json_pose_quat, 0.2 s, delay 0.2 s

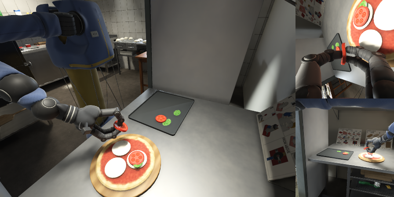R 681 -666 124, 62 51 -60, -46 -38 -80, 3, tips 0 -15 158, 15 10 161, -15 11 161. Base. Camera 947 -1018 516, -31 80 -52, 94 33 -4
{"arm": {"position": [0.681, -0.666, 0.124], "rotation": [0.408, -0.809, 0.379, -0.190], "gripper": 0.003, "thumb": [0.000, -0.015, 0.158], "index": [0.015, 0.010, 0.161], "middle": [-0.015, 0.011, 0.161]}, "base": [0.000, 0.000, 0.000]}

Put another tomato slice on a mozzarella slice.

{"arm": {"position": [0.704, -0.724, 0.118], "rotation": [0.352, -0.754, 0.503, -0.235], "gripper": 0.000, "thumb": [0.000, -0.012, 0.157], "index": [0.015, 0.008, 0.160], "middle": [-0.015, 0.008, 0.159]}}
